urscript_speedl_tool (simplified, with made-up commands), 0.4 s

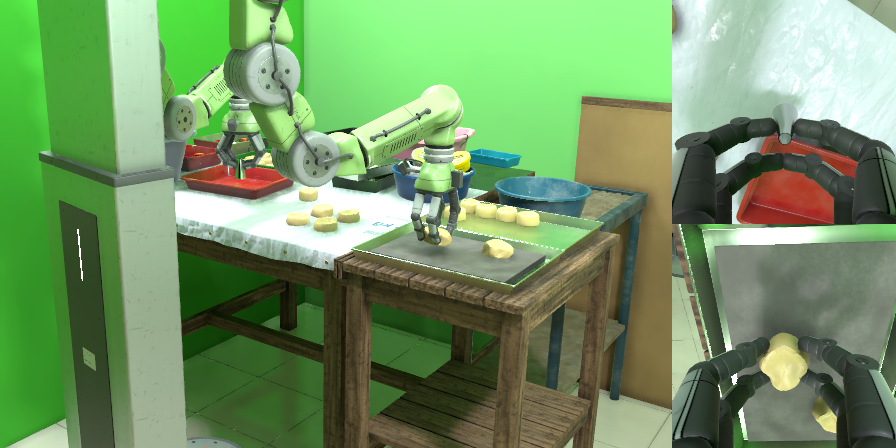R 204 471 1537, -1 100 0, 59 0 81, 27, tips 18 -21 146, 18 22 147, -18 22 146, -18 -22 146. L -232 434 1960, 0 100 0, -98 0 19, 13, tips 18 15 131, 18 -14 131, -18 -6 131, -18 5 131. Base. Camera 530, 0 28 96, 100 -1 0

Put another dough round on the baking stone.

right: speedl(in_tool([-0.190, -0.034, 0.008, 0.00, 0.00, 0.00]), a=5)
right: rq_move(204)
right: set_thumb([0.000, 0.000, 0.000])
right: set_index([0.000, 0.000, 0.000])
right: set_middle([0.000, 0.000, 0.000])
right: set_ring([0.000, 0.000, 0.000])
left: speedl(in_tool([0.000, -0.001, 0.000, 0.00, 0.00, 0.00]), a=5)
left: rq_move(255)
left: set_thumb([0.000, 0.000, 0.000])
left: set_index([0.000, 0.000, 0.000])
left: set_middle([0.000, 0.000, 0.000])
left: set_ring([0.000, 0.000, 0.000])
set_base([0.000, 0.000, 0.000])
